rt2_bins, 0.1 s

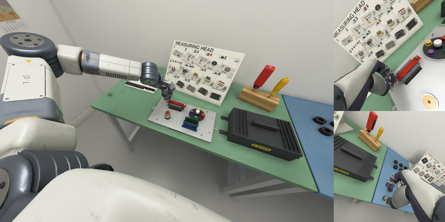R 395 -454 189, 0 0 -100, 98 -21 0, 28, tips 15 26 125, 24 68 125, 7 68 125, -10 40 66, -21 40 60. L 564 219 72, 1 2 -100, -97 24 0, 2, tips 11 -36 123, 24 -61 126, 6 -46 122, -10 -43 56, -22 -42 51. Base. Head 23 49. Camera 122 33 506, 60 25 -76, 39 -92 0

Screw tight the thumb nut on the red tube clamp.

0 128 128 128 128 128 128 182 128 128 128 128 128 128 128 128 128 128 128 128 128 128 128 128 128 128 128 128 120 255 127 127 128 128 128 129 128 128 128 128 128 128 128 128 128 128 128 128 128 128
